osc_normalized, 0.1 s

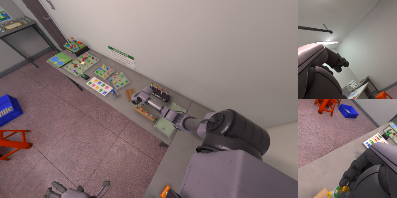R 532 -346 161, 0 0 -100, 94 34 0, 7, tips 14 34 124, 21 56 126, 5 56 125, -11 40 61, -27 38 56. L 443 257 384, 75 26 -61, -59 -17 -79, 96, tips 15 12 123, 26 -105 124, 5 -106 125, -16 -106 122, -40 -102 103. Base. Camera 197 -56 983, 28 -42 -87, -83 -55 0

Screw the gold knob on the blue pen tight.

[0.000, 0.000, 0.000, 0.002, 0.000, -0.119, 1.00, 0.000, 0.000, 0.000, 0.000, 0.000, 0.000, 0.000, 0.000, 0.000, 0.000, 0.000, 0.000, 0.000, 0.003, -0.007, 0.000, 0.000, 0.000, 0.000, 0.000, 0.000, -1.00, 0.000, 0.000, 0.000, 0.000, 0.000, 0.000, 0.000, 0.000, 0.000, 0.000, 0.000, 0.000, 0.000, 0.000, 0.000, 0.000, 0.000, 0.000]
